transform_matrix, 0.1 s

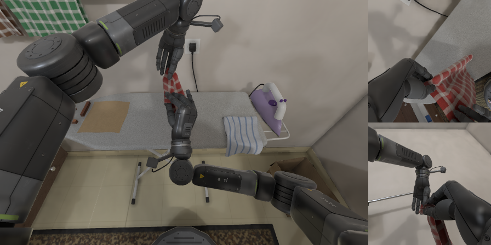R 460 46 1157, 88 45 11, 19 -56 80, 0, tips 16 40 126, 22 52 126, 4 49 127, -12 47 122, -28 90 109. L 557 47 1173, -41 27 -87, -91 -8 41, 0, tips 16 -43 124, 21 -57 126, 4 -57 125, -13 -63 121, -28 -60 109. Base. Head 0 49. Camera 71 -2 1483, 66 0 -75, 0 -100 0
right matrix: -0.425 0.190 0.885 0.460 0.691 -0.564 0.453 0.046 0.585 0.804 0.108 1.157; gripper: 0.000; thumb: 0.016 0.040 0.126; index: 0.022 0.052 0.126; middle: 0.004 0.049 0.127; ring: -0.012 0.047 0.122; little: -0.028 0.090 0.109
left matrix: -0.046 -0.910 -0.412 0.557 -0.959 -0.076 0.274 0.047 -0.280 0.408 -0.869 1.173; gripper: 0.000; thumb: 0.016 -0.043 0.124; index: 0.021 -0.057 0.126; middle: 0.004 -0.057 0.125; ring: -0.013 -0.063 0.121; little: -0.028 -0.060 0.109
base: 0.000 0.000 0.000
head: 0.000 0.849

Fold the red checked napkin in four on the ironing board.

right matrix: -0.425 0.192 0.885 0.461 0.692 -0.562 0.454 0.069 0.584 0.805 0.106 1.151; thumb: 0.016 0.052 0.123; index: 0.021 0.043 0.123; middle: 0.004 0.044 0.124; ring: -0.012 0.048 0.122
left matrix: -0.045 -0.910 -0.413 0.557 -0.959 -0.076 0.272 0.071 -0.279 0.409 -0.869 1.166; thumb: 0.016 -0.049 0.122; index: 0.021 -0.052 0.124; middle: 0.004 -0.055 0.125; little: -0.027 -0.060 0.109
head: 0.000 0.848
